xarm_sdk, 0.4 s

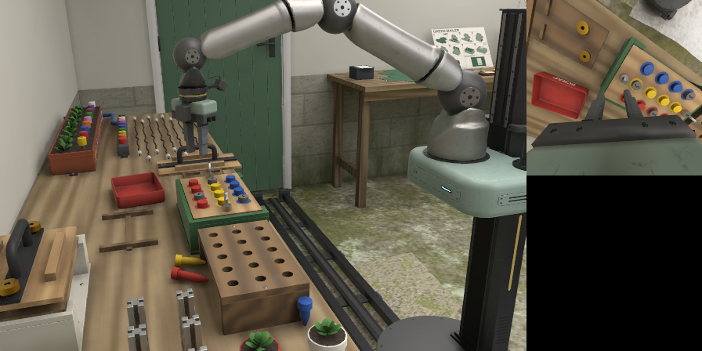R 707 -85 149, 0 0 -100, -58 82 0, 34. Camera 849 1090 486, -24 -91 -33, -96 26 -3
arm.set_servo_cartesian([706.9, -84.9, 149.2, -179.9, 0.0, -144.7])
arm.set_gripper_position(266)

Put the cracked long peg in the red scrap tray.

arm.set_servo_cartesian([722.8, 31.0, 139.1, -180.3, 0.0, -135.3])
